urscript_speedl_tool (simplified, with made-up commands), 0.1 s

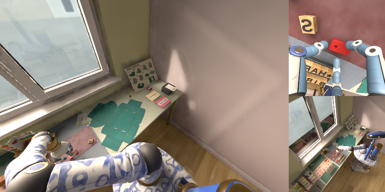R -504 738 193, 1 100 -1, 69 0 72, 43, tips 0 -30 147, 25 15 146, -26 15 146. Base. Head -46 44. Camera 1536, 0 69 72, 100 0 0

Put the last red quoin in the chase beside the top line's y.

speedl(in_tool([0.003, 0.003, 0.031, 0.00, 0.00, 0.00]), a=5)
rq_move(179)
set_thumb([0.000, 0.000, 0.000])
set_index([0.000, 0.000, 0.000])
set_middle([0.000, 0.000, 0.000])
set_base([0.000, 0.000, 0.00])
set_head([0.00, 0.00])
